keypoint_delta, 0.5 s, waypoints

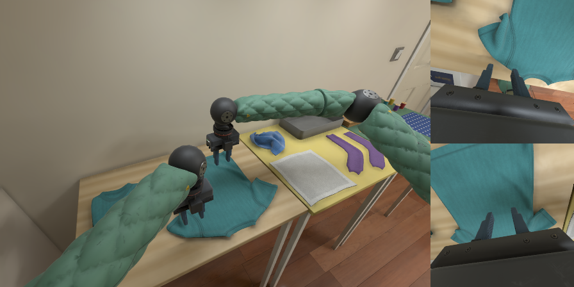R 31 516 587, 1 100 -1, 90 0 43, 38. L -61 527 347, 0 100 0, 90 0 43, 39. Base. Camera 1464, 0 60 80, 100 -1 0

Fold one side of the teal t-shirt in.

R312535553499501502499501502 L444506517499500500499499500 B500500500
